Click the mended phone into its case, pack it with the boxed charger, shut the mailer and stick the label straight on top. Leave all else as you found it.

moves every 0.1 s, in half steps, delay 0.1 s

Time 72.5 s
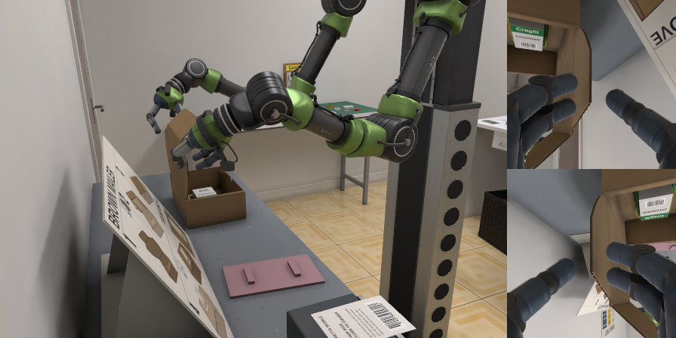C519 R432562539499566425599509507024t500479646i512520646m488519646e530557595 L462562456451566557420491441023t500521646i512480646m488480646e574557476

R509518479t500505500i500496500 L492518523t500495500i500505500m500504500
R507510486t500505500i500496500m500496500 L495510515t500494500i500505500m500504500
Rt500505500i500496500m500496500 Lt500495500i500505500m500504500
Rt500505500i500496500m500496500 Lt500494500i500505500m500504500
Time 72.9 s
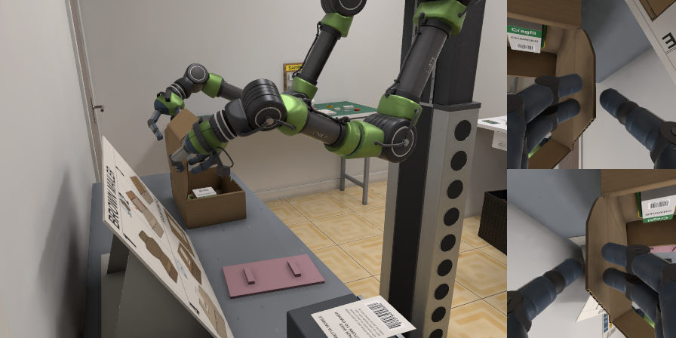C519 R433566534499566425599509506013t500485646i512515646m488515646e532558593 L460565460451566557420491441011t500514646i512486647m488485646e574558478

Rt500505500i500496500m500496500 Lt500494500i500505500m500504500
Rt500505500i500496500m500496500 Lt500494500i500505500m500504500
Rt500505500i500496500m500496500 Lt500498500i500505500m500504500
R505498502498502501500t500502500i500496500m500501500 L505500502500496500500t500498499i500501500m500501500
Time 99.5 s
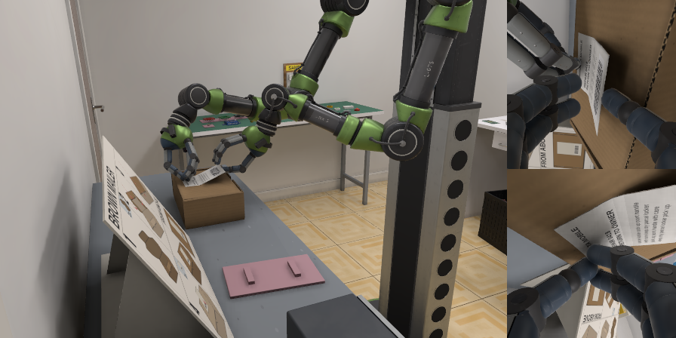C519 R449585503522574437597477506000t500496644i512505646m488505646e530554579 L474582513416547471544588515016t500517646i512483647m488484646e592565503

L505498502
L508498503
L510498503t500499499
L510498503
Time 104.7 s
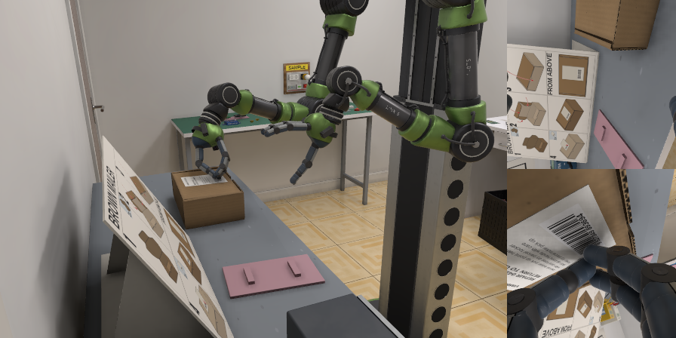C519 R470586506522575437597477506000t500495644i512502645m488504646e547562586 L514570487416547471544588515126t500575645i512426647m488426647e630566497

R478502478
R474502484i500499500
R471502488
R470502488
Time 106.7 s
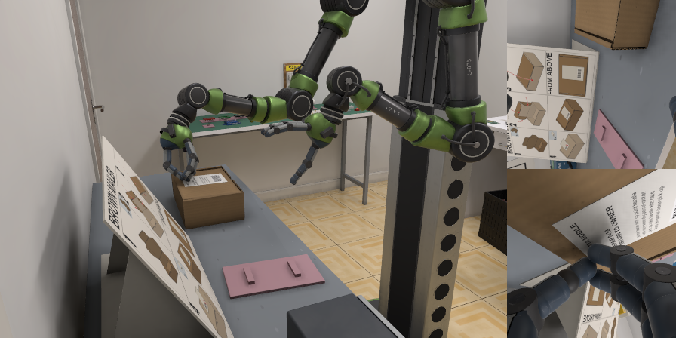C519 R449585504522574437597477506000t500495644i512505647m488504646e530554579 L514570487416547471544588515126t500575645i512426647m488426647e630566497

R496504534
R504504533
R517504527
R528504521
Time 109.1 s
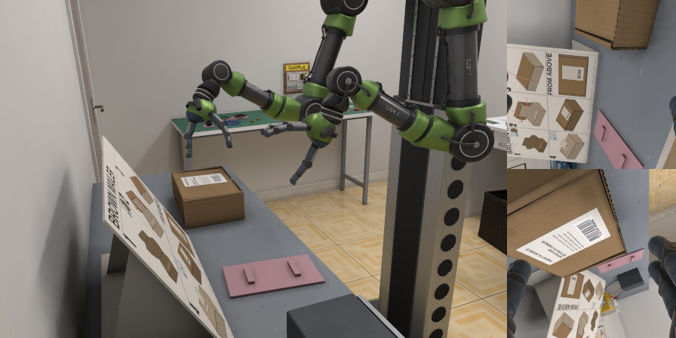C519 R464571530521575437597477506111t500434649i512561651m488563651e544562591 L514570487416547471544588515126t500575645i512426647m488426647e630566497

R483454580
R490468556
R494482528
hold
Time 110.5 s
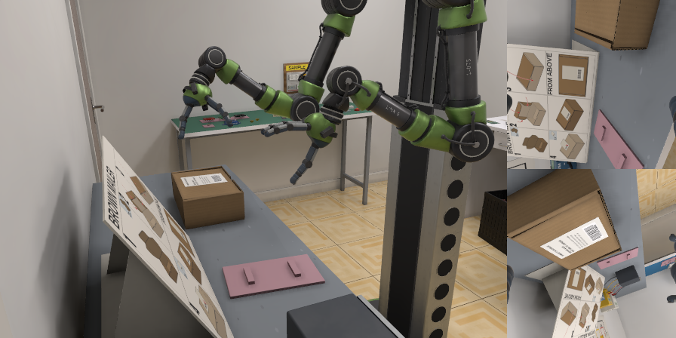C519 R460563544522575437597477506126t500425645i512574647m488574647e539561595 L514569487416547471544588515126t500575645i512426647m488426647e630565497

hold
hold
R503498501
hold
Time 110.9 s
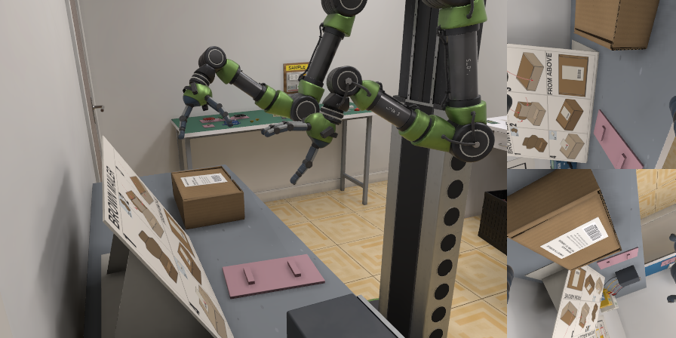C519 R460563544522575437597477506126t500425645i512574646m488574647e539561594 L514570487416547471544588515126t500575645i512426647m488426647e630565497

hold
hold
hold
hold
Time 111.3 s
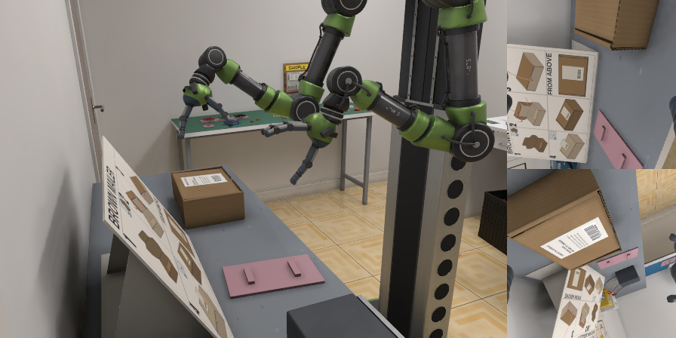C519 R460563544522575437597477506126t500425645i512574647m488574647e539561595 L514570487416547471544588515126t500575645i512426647m488426647e630565497

done
